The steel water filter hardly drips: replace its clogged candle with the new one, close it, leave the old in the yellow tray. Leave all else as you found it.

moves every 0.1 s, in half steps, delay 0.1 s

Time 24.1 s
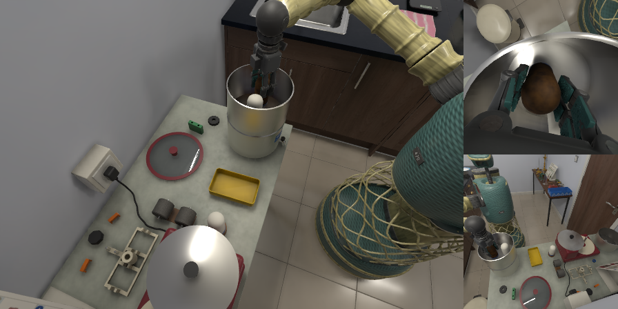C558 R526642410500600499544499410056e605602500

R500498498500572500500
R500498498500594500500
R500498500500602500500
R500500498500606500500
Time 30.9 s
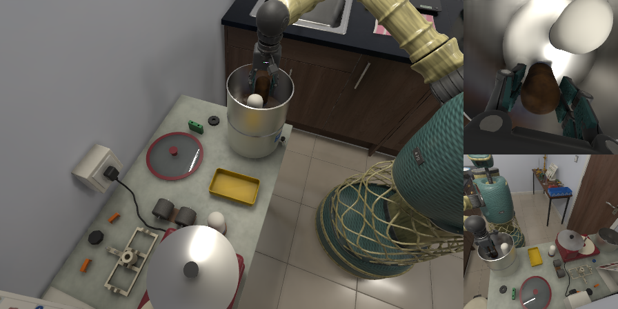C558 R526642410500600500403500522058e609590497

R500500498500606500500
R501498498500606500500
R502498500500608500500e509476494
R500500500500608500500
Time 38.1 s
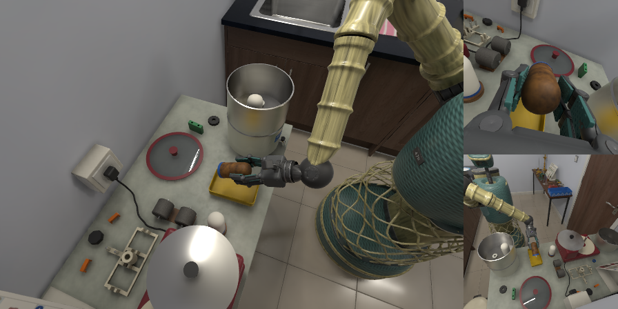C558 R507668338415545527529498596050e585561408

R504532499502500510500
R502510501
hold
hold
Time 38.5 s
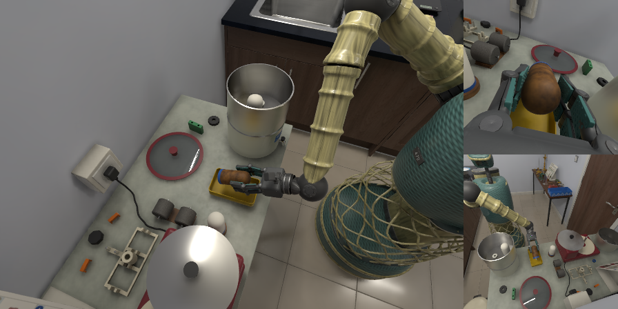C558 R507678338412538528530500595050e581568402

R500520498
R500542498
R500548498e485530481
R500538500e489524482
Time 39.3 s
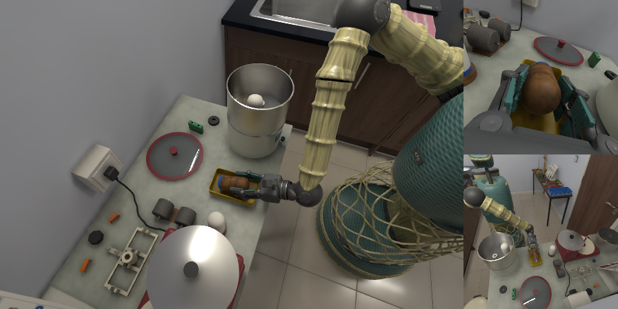C558 R507688338412538528530500595050e577575399

hold
hold
R500500500
R500502500
R500506498
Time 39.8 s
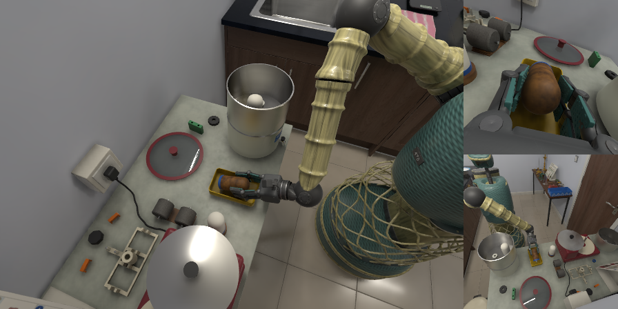C558 R507688338412538528530500595050e577575399

R501508498
R500498500
hold
hold
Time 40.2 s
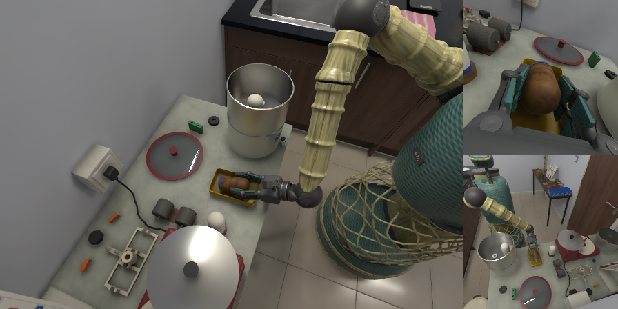C558 R507689338412537528530500595050e577576398

hold
hold
hold
R502500500500500500510
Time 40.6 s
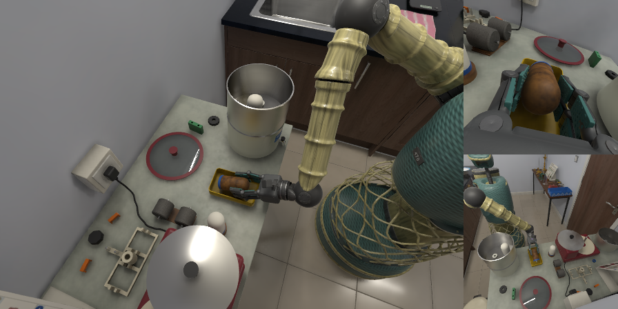C558 R507689338412538528530500595050e577576399

R502500500500500500509
hold
hold
R502486500
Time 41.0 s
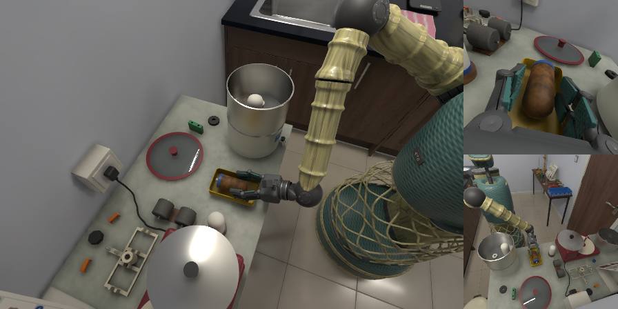C558 R507689338412538528530500595059e577576399

R505460497
R504428491502492491505
R497406480509480477500
R489402474513468464500
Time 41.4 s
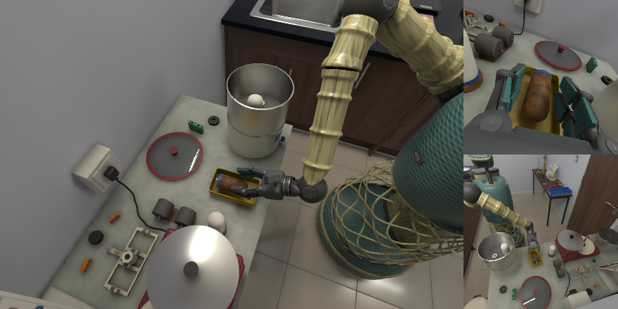C558 R508678336413542525526497597062e580570402

R483418467515460455500
R479436466517456454500e544444543
R480448468516456459500e535458524
R481452468515458463500e517482527
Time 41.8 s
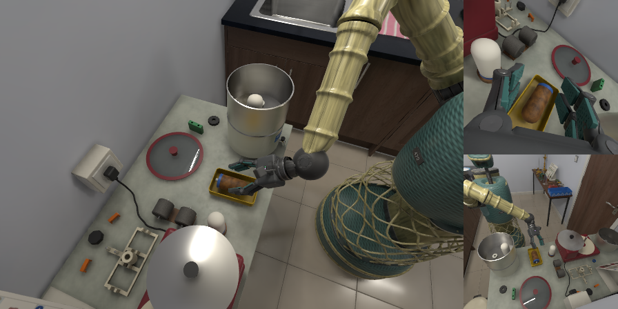C558 R504663330422562510499483599064e590556413

R481460468514460466500e496508534
R480470468514460467500e479528532
R478476462516458467500e462552528
R476482454518454466500e447576518
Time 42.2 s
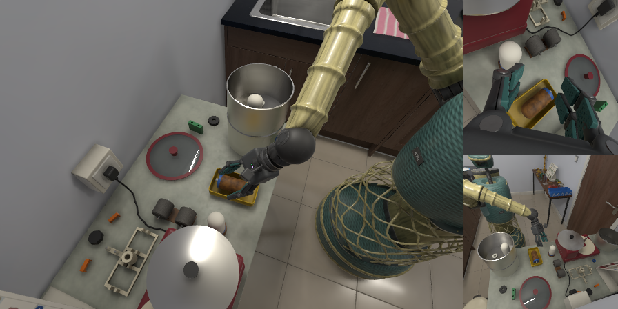C558 R500654322442582496460476589064e590556419

R473488451518450465500
R470498446520446464500
R470504438522442464500
R473518443521440462500
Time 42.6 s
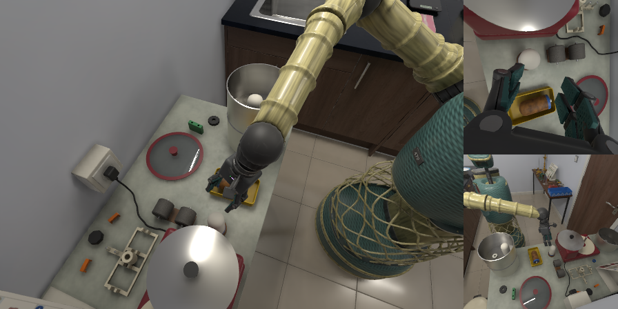C558 R494651311469595492425481564064e579572417

R479532456521440462500
R487538474517450469500
R497534486513462478500
R501520498507478488500
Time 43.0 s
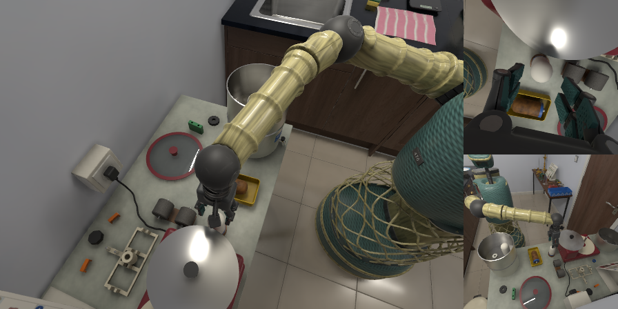C558 R490658303497600498404498528064e570591399

hold
hold
hold
R495524497
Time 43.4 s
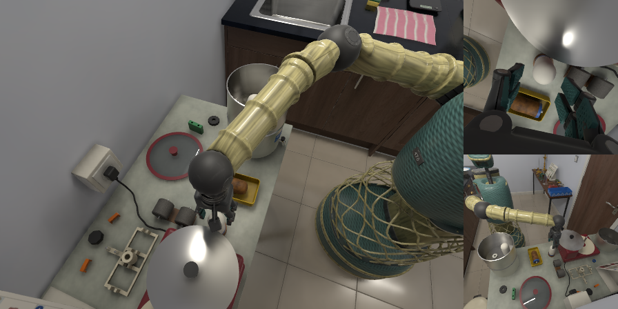C558 R490659303500600500402501521064e569595395

R490550494500500502500
R492570494
R495570497
R498554500500498500500
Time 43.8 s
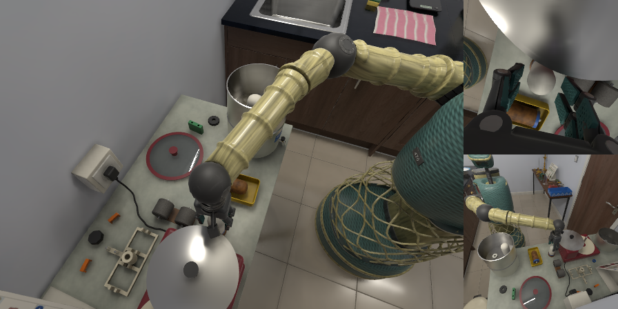C558 R489668302500600500402500521064e567600394

R500536500500496500460
R501516498500498500460
R502506500500502500460
R500500500500504500460
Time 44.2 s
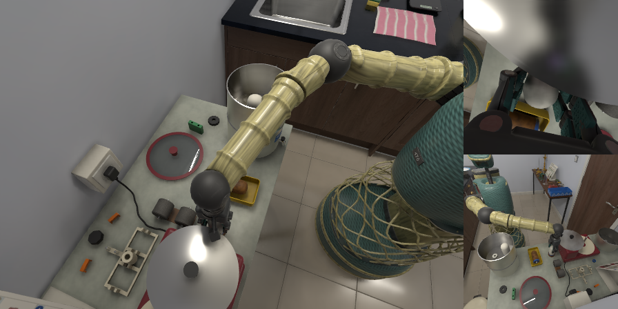C558 R489677302500600500402500520050e566604394

R500500500500502500490
R500500500500500500490
R502500500500500502490
hold
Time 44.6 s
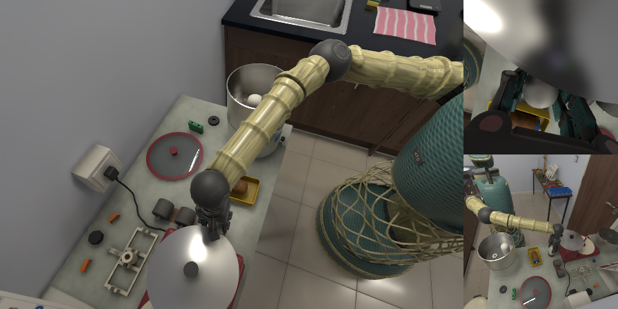C558 R489677302500600500402500521050e566604394

hold
hold
R500488500
R500468500
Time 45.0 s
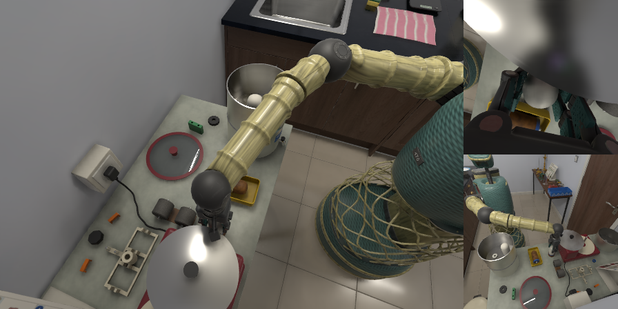C558 R489677302500600500402500521050e566604394

R500430500
R503396503500496500500
R509380520500484500500
R515384544500470500500
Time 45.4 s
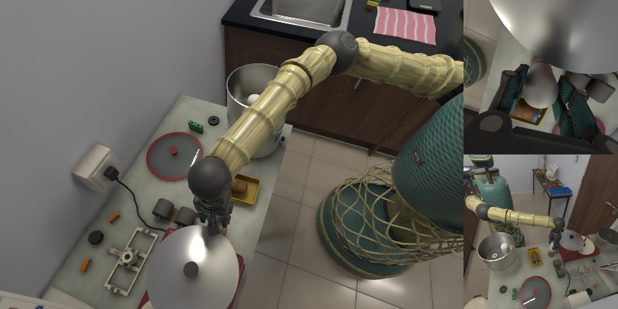C558 R489664302500600500402500520050e568598394

R521394565500456498500
R525400574500446498500
R526402580501442498500e522448579
R526402580502442500500
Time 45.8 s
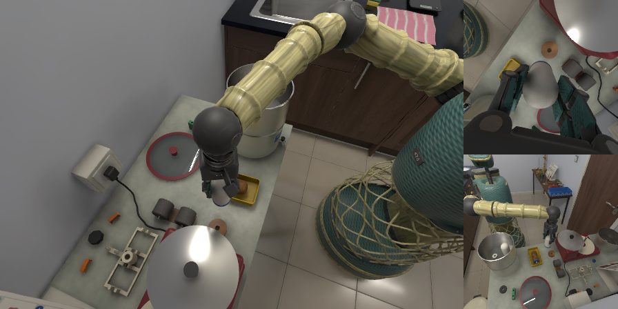C558 R493641314499600500400499491050e571587407

R528404579502442500500
R528404579501440498500
R527406582500440498500
R527408584500440498500
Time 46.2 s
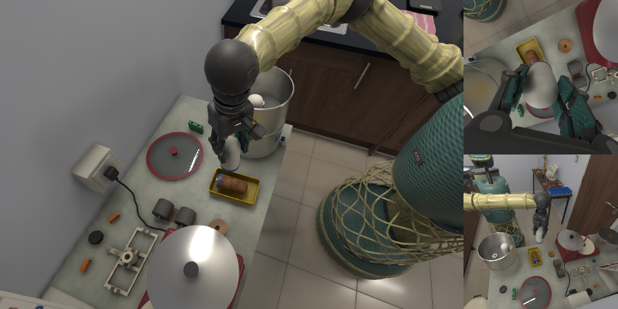C558 R500618333499600500417499445050e577577423

R531418591501440498500
R534432601502438500500
R536456611500438500500
R540476618500438498500e542494607
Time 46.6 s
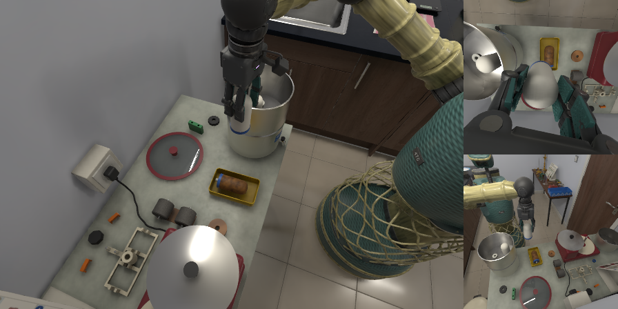C558 R507602353499600500449499414050e583573440

R541492622501440498500e550490607
R541498620501442498500e550502607
R541500620501442498500e557502603
R539502622501440498500e562502600
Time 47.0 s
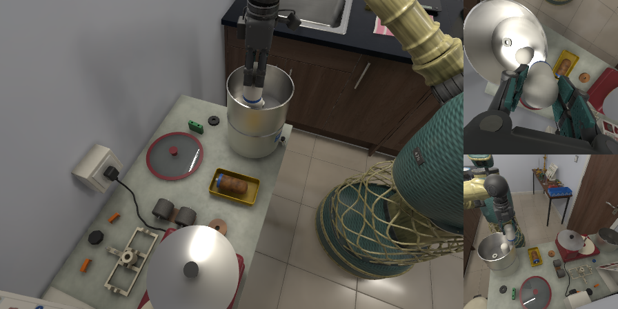C558 R515600378499600500490500400050e593572463

R541500622500440500500e560516598
R542500615500444500500
R532500595501456498500
R521500565501468498500
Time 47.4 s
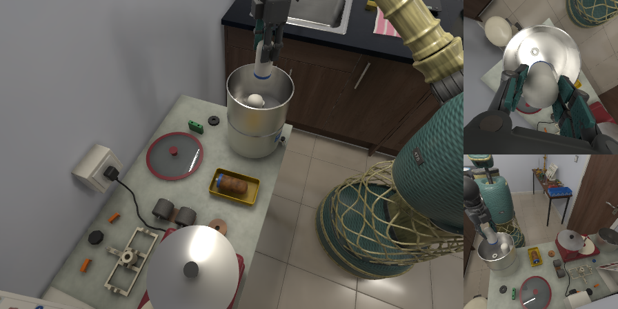C558 R524600404499600499531500405050e605575484

R512502530502482500500
R504500509
hold
hold
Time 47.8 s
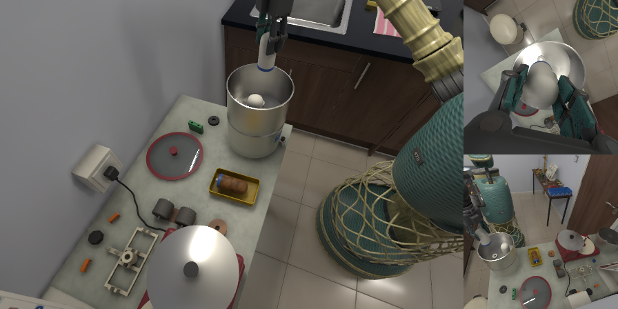C558 R526600410499600500542500409050e609578490

R500526498
R500554498
R500588500500500498500
R500610500
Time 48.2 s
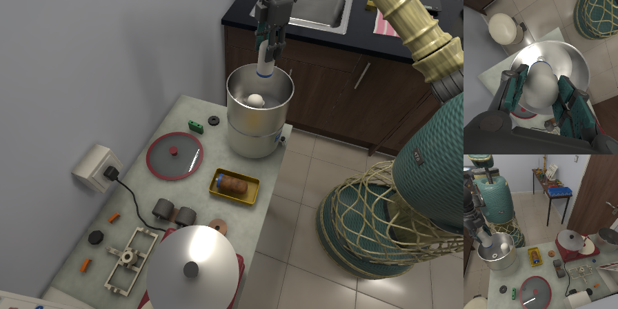C558 R526608410499600500542500409050e609580492

R500622500
R500614500
R500582498
R501546498
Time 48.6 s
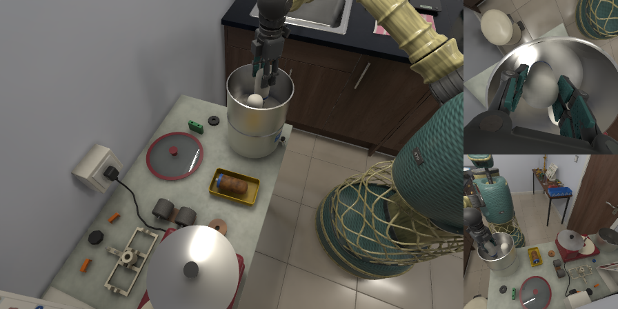C558 R526633410500600500542500409050e608590497

R501522498
R502514500
R500508500
R500504498
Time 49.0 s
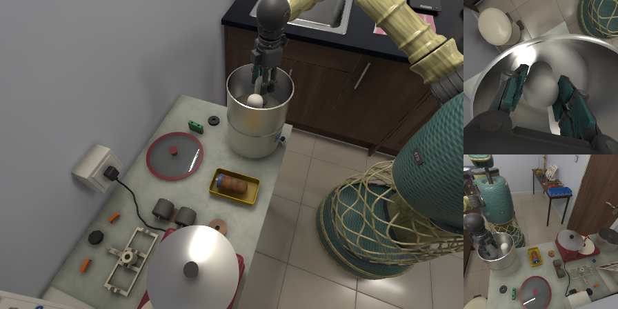C558 R526638410500600500542500409050e608593498

hold
hold
R500506498500526500500
R500506498500556500500
R500506498500580500500e504490499
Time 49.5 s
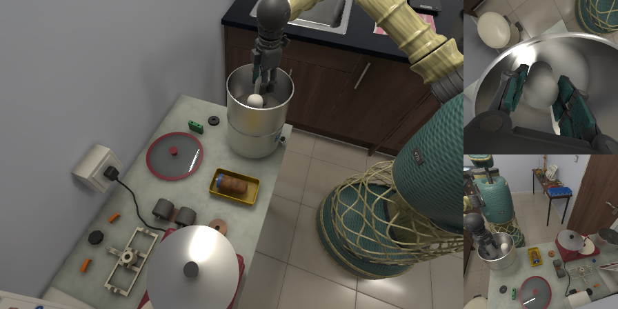C558 R526638410500600500535500406050e608592498

R500506498500596500500
R500506498500604500500
R500506498500606500500
R500506498500606500500
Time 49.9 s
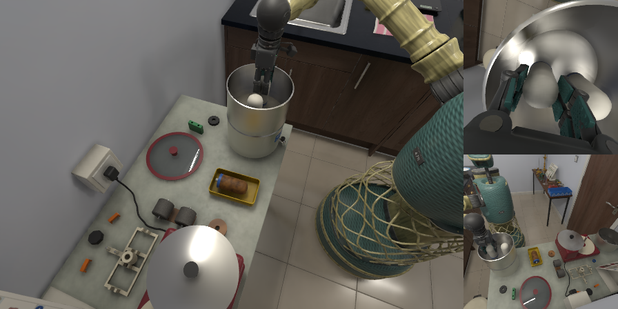C558 R526638410500600500461500408050e609589497

R500506500500608500500
R500506500500608500500e507480494
R500506500500606500500
R500506500500606500500
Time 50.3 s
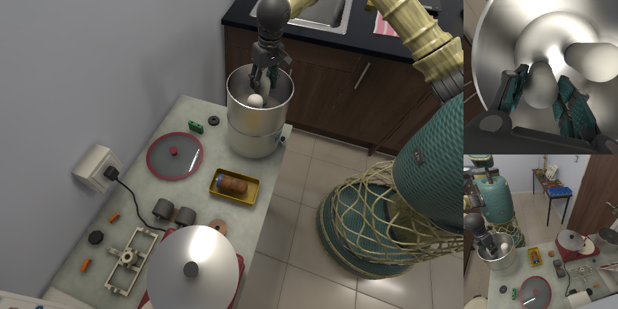C558 R526638410500600500407500463050e611583496

R500506500502606500500
R500506500502606500500
R500506500502608500500
R500504500500608500500
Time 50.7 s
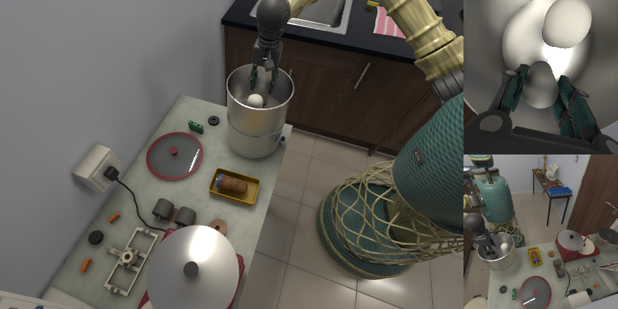C558 R526638410500600500408500538050e613577493

R502504500500608500500
R502504500502610500500e509470485
R502504500502610500500
R502504500500610500500
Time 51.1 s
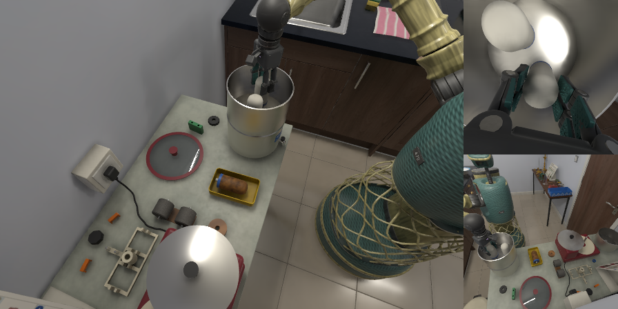C558 R525639410500600500464500593050e615570490

R502504500500612500500
R502504500500612500500
R501504498500610500500
R501504498500610500500
